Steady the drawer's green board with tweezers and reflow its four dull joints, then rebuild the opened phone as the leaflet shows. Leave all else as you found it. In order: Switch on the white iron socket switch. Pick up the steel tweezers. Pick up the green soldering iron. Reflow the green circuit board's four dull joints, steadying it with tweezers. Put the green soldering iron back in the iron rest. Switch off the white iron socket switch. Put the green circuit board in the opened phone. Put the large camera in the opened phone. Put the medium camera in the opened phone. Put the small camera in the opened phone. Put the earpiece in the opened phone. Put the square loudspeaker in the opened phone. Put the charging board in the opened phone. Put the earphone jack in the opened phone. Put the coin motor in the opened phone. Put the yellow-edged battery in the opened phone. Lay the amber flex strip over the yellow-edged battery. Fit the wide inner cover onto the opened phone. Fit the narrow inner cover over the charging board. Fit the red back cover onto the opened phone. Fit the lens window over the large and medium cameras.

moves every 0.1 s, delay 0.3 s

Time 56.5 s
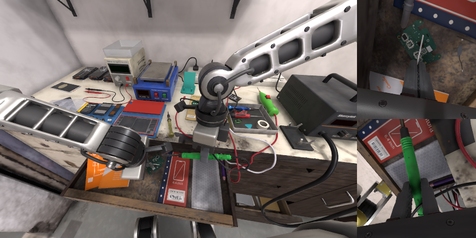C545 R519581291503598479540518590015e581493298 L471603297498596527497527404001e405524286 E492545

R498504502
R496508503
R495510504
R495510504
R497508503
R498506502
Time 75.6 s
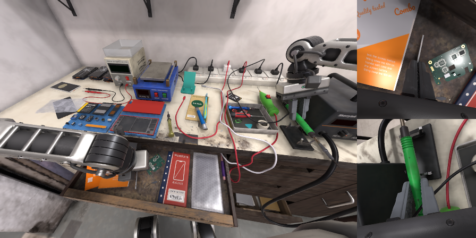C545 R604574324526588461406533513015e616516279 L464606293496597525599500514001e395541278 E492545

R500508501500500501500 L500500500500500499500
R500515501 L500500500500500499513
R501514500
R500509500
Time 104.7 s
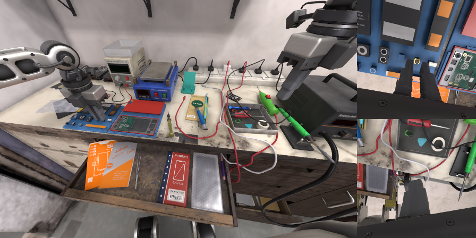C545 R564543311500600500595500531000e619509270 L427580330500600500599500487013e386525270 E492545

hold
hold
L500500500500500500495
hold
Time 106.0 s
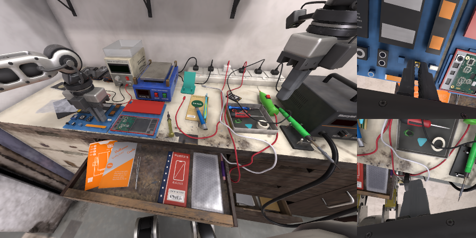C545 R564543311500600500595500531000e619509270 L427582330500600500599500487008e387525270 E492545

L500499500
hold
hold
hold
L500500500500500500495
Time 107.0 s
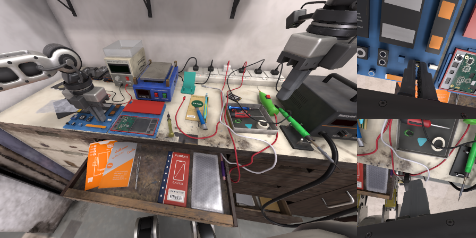C545 R564543311500600500595500531000e619509270 L427581330500600500599500487006e387525270 E492545

L500500500
L500500500500500500508
hold
hold
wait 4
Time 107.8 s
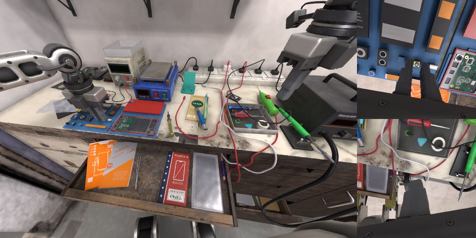C545 R564543311500600500595500531000e619509270 L427581330500600500599500487014e387525270 E492545

hold
L500501500
L500502500
hold
hold
L500500500500500500494
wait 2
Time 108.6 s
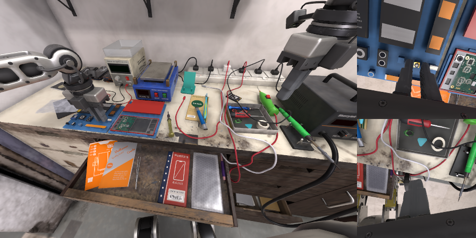C545 R564543311500600500595500531000e619509270 L427582330500600500599500487014e387525270 E492545

hold
hold
hold
L501498500
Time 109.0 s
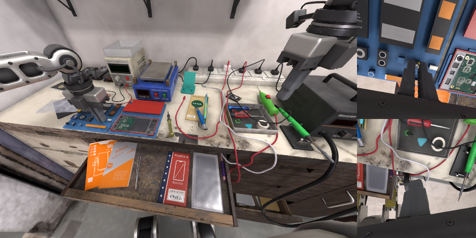C545 R564543311500600500595500531000e619509270 L427582330500600500599500487007e386525270 E492545

L503495500
L513491500499500501500
L522491500499500502500
L530495501498501502500
L532501501498501502500
L524505500
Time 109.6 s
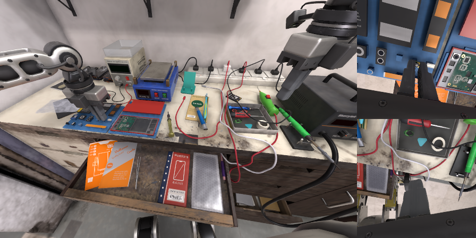C545 R564543311500600500595500531000e619509270 L429580330500600500599500487007e388524271 E492545

L512507500500500501500
L504506500
hold
hold
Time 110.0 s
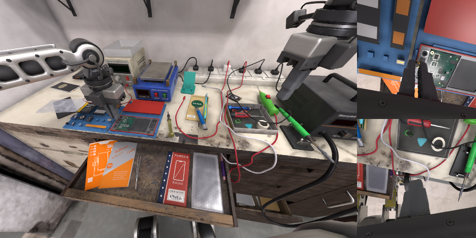C545 R564543311500600500595500531000e619509270 L441579330497600498599503486007e394524278 E492545

L500500500
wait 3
L500502500499501500500
L500503500499502500500
L500504500
L500503501
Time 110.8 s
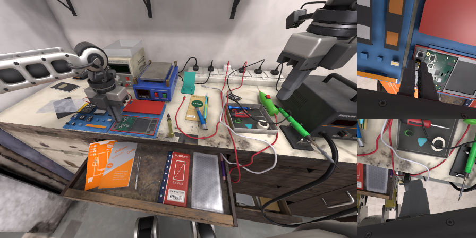C545 R564543311500600500595500531000e619509270 L442581331496600498599503486007e395524279 E492545

L501502501
L502501501
L502501501
L502501502
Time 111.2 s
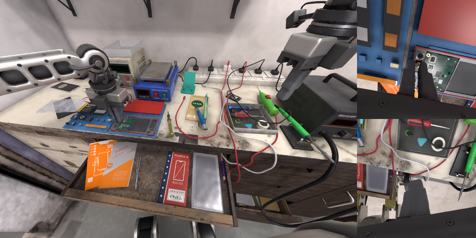C545 R564543311500600500595500531000e619509270 L442582331496600497599503484007e395525279 E492545

L501500501501500499500
L501500501502500498500
L500500500502500497500
L499500499502500497500
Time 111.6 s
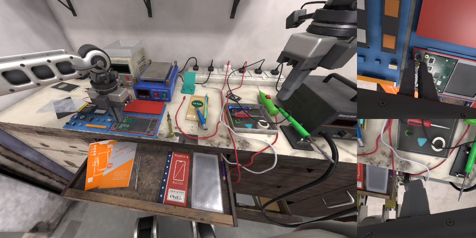C545 R564543311500600500595500531000e619509270 L443583331496600497599503484007e396525280 E492545

hold
hold
L500500500
hold
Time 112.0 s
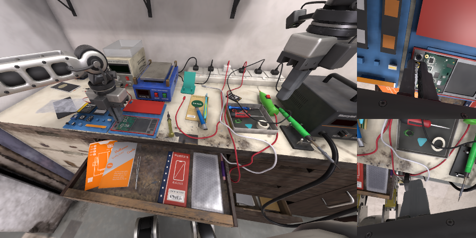C545 R564543311500600500595500531000e619509270 L443583331500600500599500484007e394525278 E492545

hold
L500500500500500500506
hold
hold
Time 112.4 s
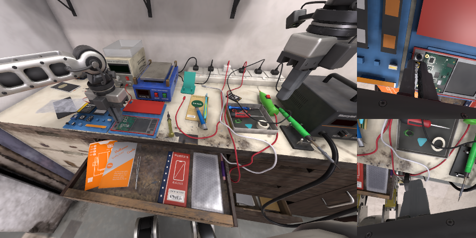C545 R564543311500600500595500531000e619509270 L443583331500600500599500485007e394526278 E492545

hold
L500498500
L500494500
L494489499
L485486497
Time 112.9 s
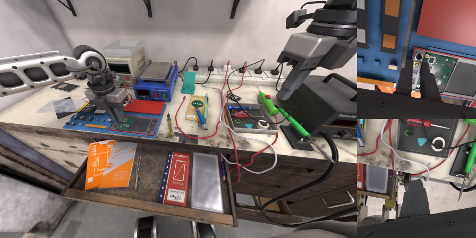C545 R564543311500600500595500531000e619509270 L443583331500600500599500485013e394526278 E492545

L472487495
L459490493
L450494491
L447497490500499500500e478500470
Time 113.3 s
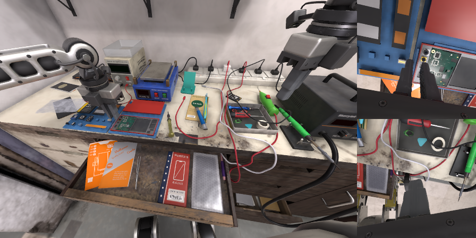C545 R564543311500600500595500531000e619509270 L438578330500600500599500484013e392524276 E492545

L446499490e481499471
L446500490
L451501491
L459503492500499500500
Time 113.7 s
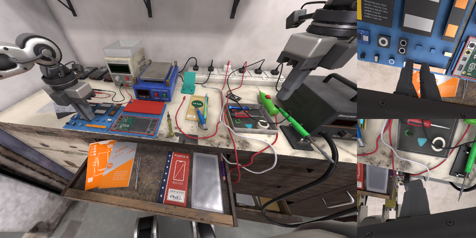C545 R564543311500600500595500531000e619509270 L417576326500600500599500485013e383524264 E492545

L471503495
L484503497
L494502499
hold
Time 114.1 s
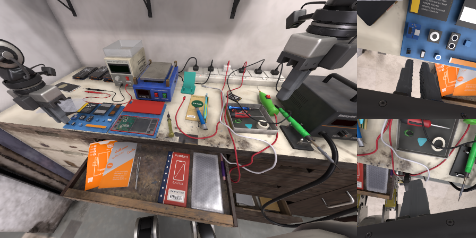C545 R564543311500600500595500531000e619509270 L397576322501600500599499486013e377525254 E492545

hold
hold
hold
hold
L501506507
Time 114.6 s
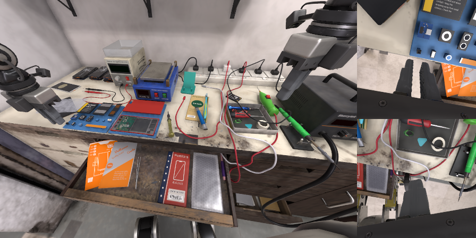C545 R564543311500600500595500531000e619509270 L394577322500600500599500486013e376526252 E492545

L502512513
L501512510499499500500
L500508503
L500505500
L500503500
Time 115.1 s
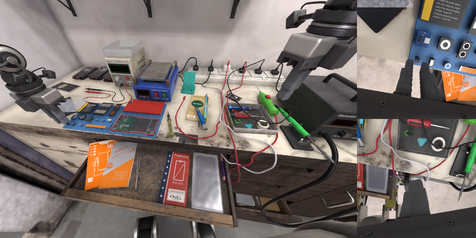C545 R564543311500600500595500531000e619509270 L395580325500600500599500486013e377526254 E492545

hold
hold
hold
L500500500500500500494
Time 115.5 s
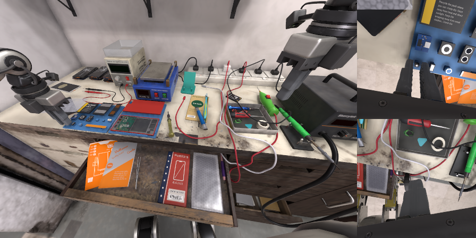C545 R564543311500600500595500531000e619509270 L395582326500600500599500487013e378527256 E492545

hold
hold
hold
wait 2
L501498500
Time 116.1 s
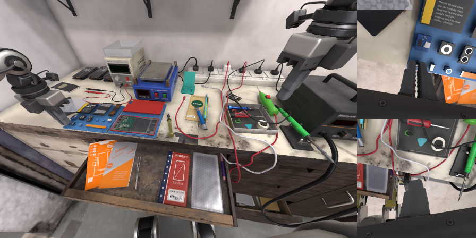C545 R564543311500600500595500531000e619509270 L395582326500600500599500487005e378527256 E492545

L505494500
L518492500500500501500
L532492501
L545493502499501501500
L552495502e514492523
L556498502499500501500
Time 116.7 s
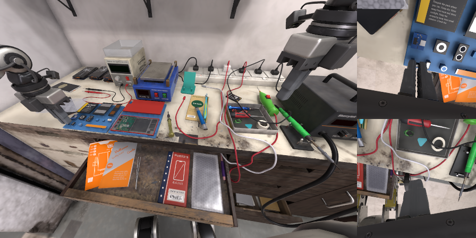C545 R564543311500600500595500531000e619509270 L398580326500600500599500487005e378526257 E492545

L555500502499500501500
L553502502499500501500
L548504502499500501500
L535506501
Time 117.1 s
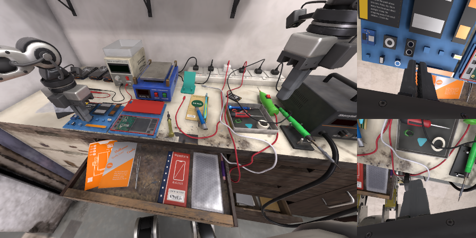C545 R564543311500600500595500531000e619509270 L420578327498600498599502487006e383523265 E492545

L521508500499500500500
L509506500
L502503501
L499501500
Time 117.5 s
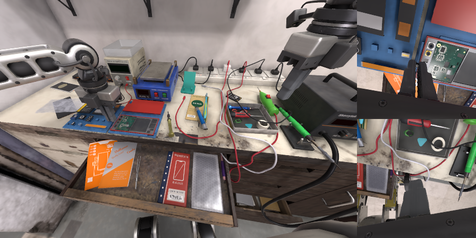C545 R564543311500600500595500531000e619509270 L439579327496600497599503486006e392523276 E492545

L499501500
hold
hold
hold
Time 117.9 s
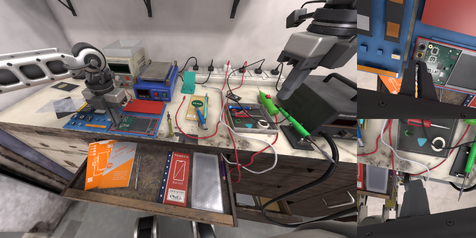C545 R564543311500600500595500531000e619509270 L442581327497600496599503487006e393524277 E492545

L500500500500496500500
L501501500501492500500
L501501500501490501500
L500501500500491501500
L500501500500495500500
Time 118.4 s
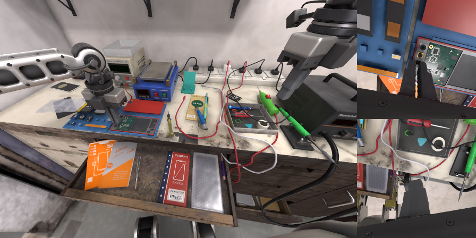C545 R564543311500600500595500531000e619509270 L442581327497600496599503489006e393524277 E492545

L500502500
L500502500
L500502500
L501502501
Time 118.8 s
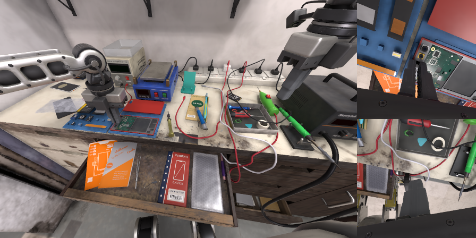C545 R564543311500600500595500531000e619509270 L442581327496600496600504500006e394524277 E492545

hold
L502501502
hold
L501500501501500499500
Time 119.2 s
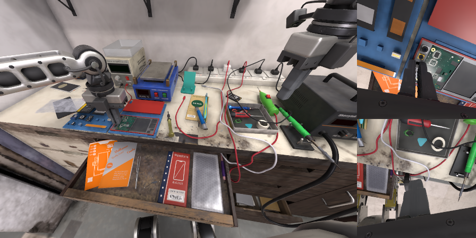C545 R564543311500600500595500531000e619509270 L442582328497600497600503501006e394525278 E492545

L501500500502500498500
L500500500502500497500
L499500499502500497500
hold
